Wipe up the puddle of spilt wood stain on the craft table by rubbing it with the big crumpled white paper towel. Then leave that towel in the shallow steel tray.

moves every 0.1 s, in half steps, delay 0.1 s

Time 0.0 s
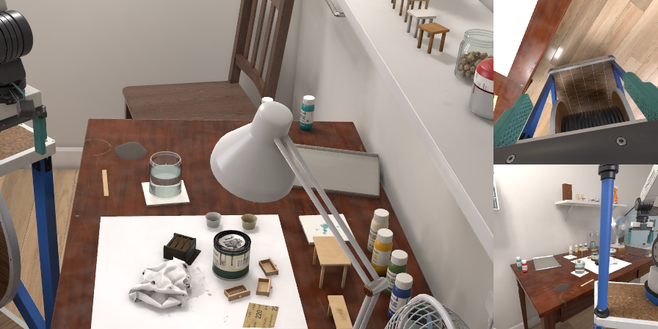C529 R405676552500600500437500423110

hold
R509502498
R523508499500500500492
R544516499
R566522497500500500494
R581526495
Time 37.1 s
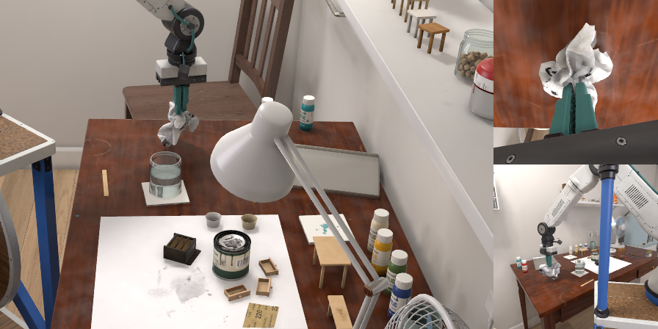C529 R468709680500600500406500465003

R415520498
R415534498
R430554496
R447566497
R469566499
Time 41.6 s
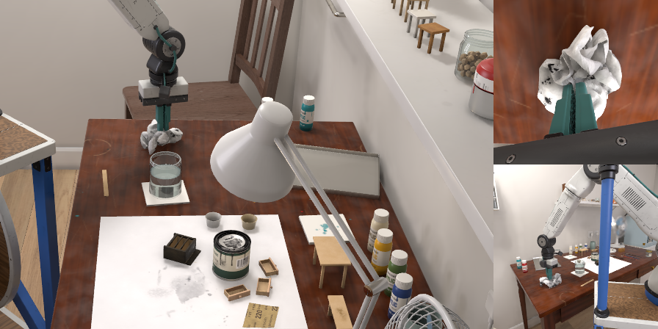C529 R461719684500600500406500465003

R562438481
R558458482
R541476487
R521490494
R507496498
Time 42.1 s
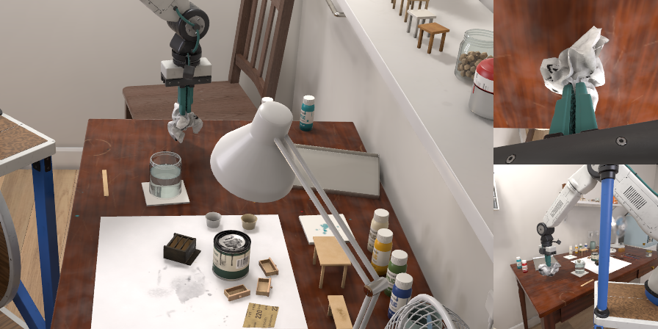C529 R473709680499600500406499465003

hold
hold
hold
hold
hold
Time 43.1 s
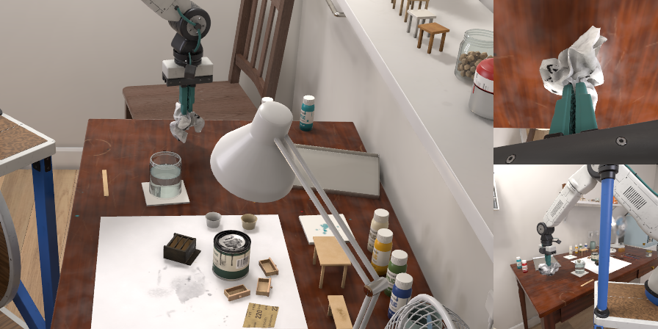C529 R473709680500600500406500465003

hold
R500500500
hold
hold
hold
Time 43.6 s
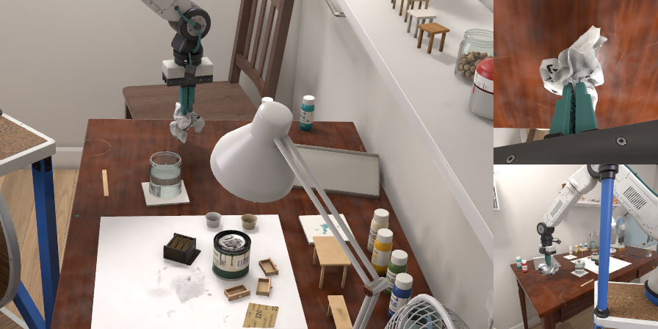C529 R473709680500600500406500465003

hold
hold
R516500496
R536500490501500498500
R559500484501500496500
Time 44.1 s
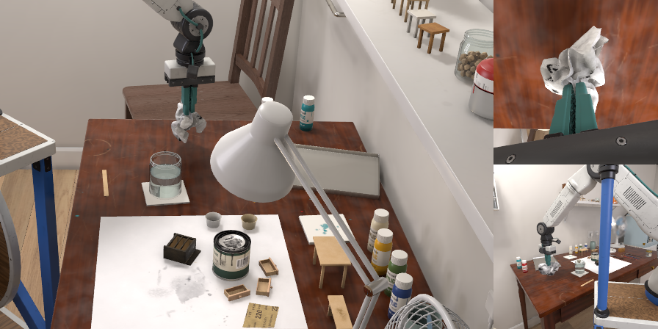C529 R476709680500600500406500465003

R577500479
R591500475501500496500
R597500475
R597500475501500496500
R598502473502502494500
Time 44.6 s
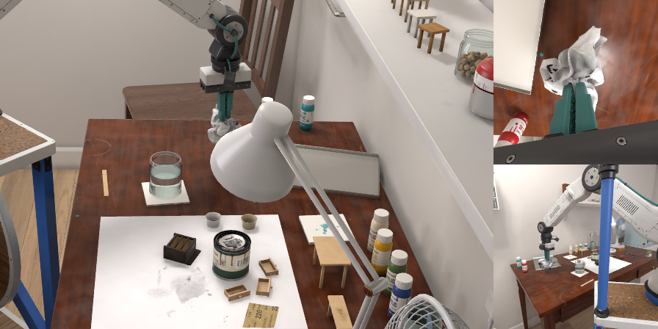C529 R502709673503600501407503464003

R598500473
R597500475499500496500
R597506475499500496500
R595514476501500496500
R583536479
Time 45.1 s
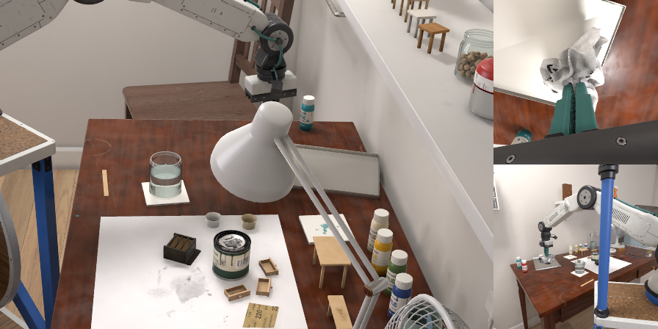C529 R529710666506600502406506465003

R569554485
R545560490
R522552496
R510540501
R504532501501500498540
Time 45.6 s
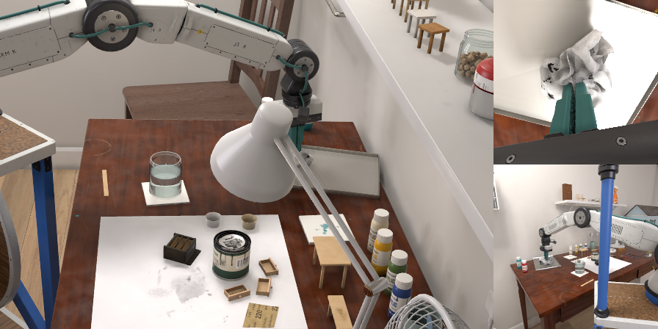C529 R540724663506600502407507465003

R500516500501500498540
R498506499500500500540
R500500500500500500540
R500500500500500500522
hold
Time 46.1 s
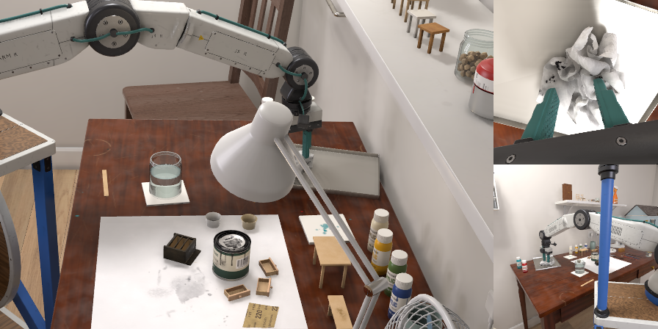C529 R540727663507600502407507465043

hold
hold
hold
hold
hold
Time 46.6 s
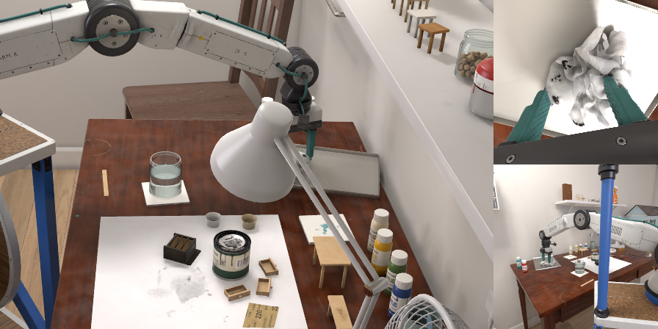C529 R540727663507600502407507465065

R498484499
R498466499
R496444501
R492430500
R487416496
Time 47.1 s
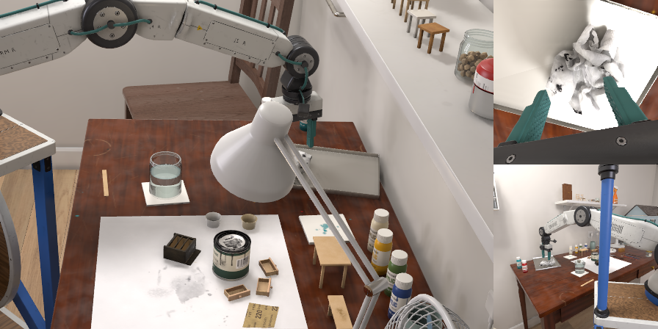C529 R539715663507600502407507465065

R481414494
R475416493
R471428491
R475446493
R483464495
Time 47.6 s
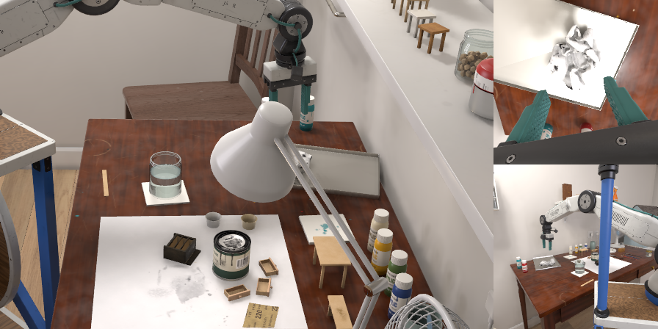C529 R532695661507600502407508465065

R490484497
hold
R500500500
hold
hold
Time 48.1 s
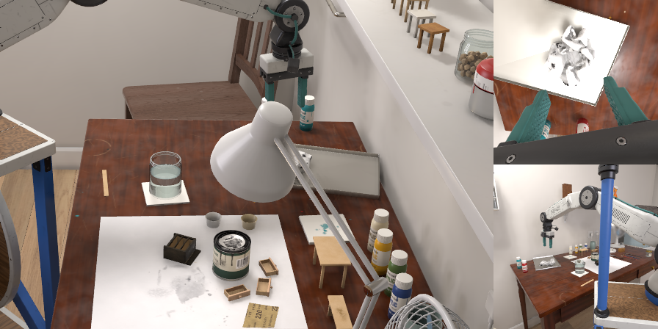C529 R531693661507600502407507465065

hold
hold
hold
hold
hold
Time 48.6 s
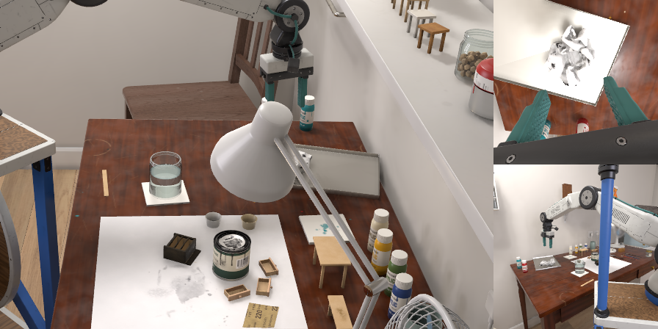C529 R531693661507600502407507465065

hold
hold
hold
hold
hold
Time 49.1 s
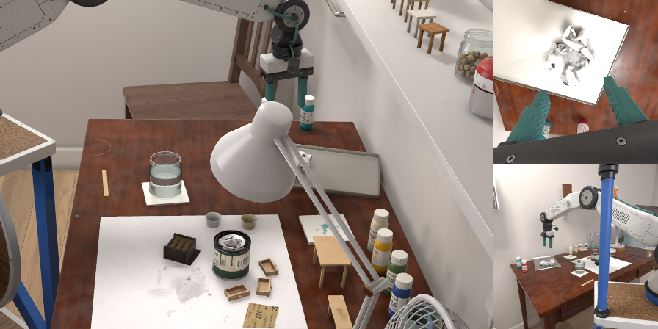C529 R531693661507600502407507465065

hold
hold
hold
hold
hold
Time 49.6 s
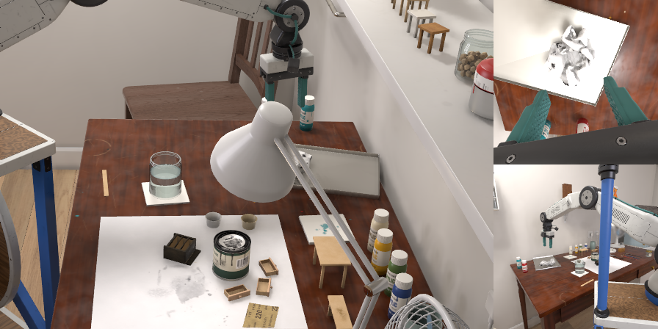C529 R531693661507600502407507465065

done
